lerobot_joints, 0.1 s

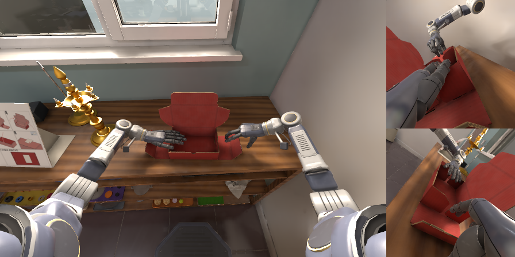R joints 54 47 -61 66 95 -86 -84, 503 -219 52, 5 31 -95, 15 94 31, 96, tips 15 -12 123, 24 106 124, 6 107 125, -10 41 66, -21 39 60. L joints 39 46 -62 48 107 -85 -95, 495 124 2, -11 -48 -87, -3 88 -48, 30, tips 54 -104 74, 27 -143 97, 4 -154 102, -18 -145 97, -40 -123 84. Torso joints 595. Base. Head 0 50. Camera 109 0 632, 64 0 -77, 0 -100 0
{"right_j1.pos": 54.5, "right_j2.pos": 47.4, "right_j3.pos": -60.8, "right_j4.pos": 65.6, "right_j5.pos": 94.8, "right_j6.pos": -85.7, "right_j7.pos": -83.7, "right_grip.pos": 100, "right_thumb_x.pos": 15.3, "right_thumb_y.pos": -12.2, "right_thumb_z.pos": 122.9, "right_index_x.pos": 23.8, "right_index_y.pos": 105.9, "right_index_z.pos": 124.2, "right_middle_x.pos": 6.0, "right_middle_y.pos": 106.7, "right_middle_z.pos": 125.1, "right_ring_x.pos": -9.9, "right_ring_y.pos": 40.6, "right_ring_z.pos": 65.8, "right_little_x.pos": -21.4, "right_little_y.pos": 38.6, "right_little_z.pos": 59.9, "left_j1.pos": 38.6, "left_j2.pos": 45.9, "left_j3.pos": -62.3, "left_j4.pos": 47.7, "left_j5.pos": 106.9, "left_j6.pos": -85.1, "left_j7.pos": -95.1, "left_grip.pos": 31, "left_thumb_x.pos": 53.9, "left_thumb_y.pos": -104.0, "left_thumb_z.pos": 74.5, "left_index_x.pos": 26.6, "left_index_y.pos": -143.3, "left_index_z.pos": 96.9, "left_middle_x.pos": 4.3, "left_middle_y.pos": -153.7, "left_middle_z.pos": 102.1, "left_ring_x.pos": -17.6, "left_ring_y.pos": -144.7, "left_ring_z.pos": 97.4, "left_little_x.pos": -39.5, "left_little_y.pos": -123.4, "left_little_z.pos": 83.9, "t1.pos": 594.7, "forward.pos": 0.0, "left.pos": 0.0, "turn_left.pos": 0.0, "pan.pos": 0.0, "tilt.pos": 50.0}

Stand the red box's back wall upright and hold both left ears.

{"right_j1.pos": 54.3, "right_j2.pos": 47.4, "right_j3.pos": -60.7, "right_j4.pos": 65.4, "right_j5.pos": 94.7, "right_j6.pos": -85.6, "right_j7.pos": -83.8, "right_grip.pos": 100, "right_thumb_x.pos": 15.3, "right_thumb_y.pos": -12.5, "right_thumb_z.pos": 123.4, "right_index_x.pos": 23.4, "right_index_y.pos": 105.4, "right_index_z.pos": 124.4, "right_middle_x.pos": 5.9, "right_middle_y.pos": 105.9, "right_middle_z.pos": 125.9, "right_ring_x.pos": -9.9, "right_ring_y.pos": 40.7, "right_ring_z.pos": 65.8, "right_little_x.pos": -21.2, "right_little_y.pos": 38.6, "right_little_z.pos": 60.0, "left_j1.pos": 37.9, "left_j2.pos": 46.0, "left_j3.pos": -62.5, "left_j4.pos": 46.5, "left_j5.pos": 106.6, "left_j6.pos": -84.9, "left_j7.pos": -95.1, "left_grip.pos": 32, "left_thumb_x.pos": 54.2, "left_thumb_y.pos": -102.7, "left_thumb_z.pos": 76.6, "left_index_x.pos": 26.7, "left_index_y.pos": -143.4, "left_index_z.pos": 96.7, "left_middle_x.pos": 4.1, "left_middle_y.pos": -152.9, "left_middle_z.pos": 101.9, "left_ring_x.pos": -17.2, "left_ring_y.pos": -144.1, "left_ring_z.pos": 97.9, "left_little_x.pos": -39.7, "left_little_y.pos": -120.9, "left_little_z.pos": 87.4, "t1.pos": 594.3, "forward.pos": 0.0, "left.pos": 0.0, "turn_left.pos": 0.0, "pan.pos": 0.0, "tilt.pos": 50.0}
